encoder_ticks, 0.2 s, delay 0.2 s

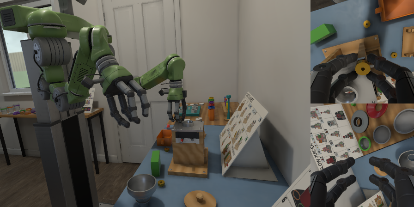R joints 28 -26 93 67 139 120 -41, 513 -429 329, 52 -28 -81, -72 38 -59, 24, tips 18 -20 146, 18 20 147, -18 20 146, -18 -20 147. L joints -23 16 55 43 117 151 34, 551 -5 194, 0 0 -100, 29 96 0, 16, tips 19 16 147, 18 -16 147, -18 -16 147, -18 16 147. Torso joints 750. Base. Camera 699 -873 466, -27 94 -21, 96 26 -8
2369,1747,3105,2807,3630,3413,1578,24,18,-20,146,18,20,147,-18,20,146,-18,-20,147,1782,2230,2672,2541,3378,3769,2433,16,19,16,147,18,-16,147,-18,-16,147,-18,16,147,750,0,0,2048

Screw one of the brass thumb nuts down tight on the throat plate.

2369,1747,3105,2807,3630,3413,1578,24,19,-20,147,18,20,147,-18,20,147,-18,-20,147,1784,2234,2658,2558,3373,3780,3071,9,19,11,147,18,-12,147,-18,-12,147,-18,12,147,750,0,0,2048
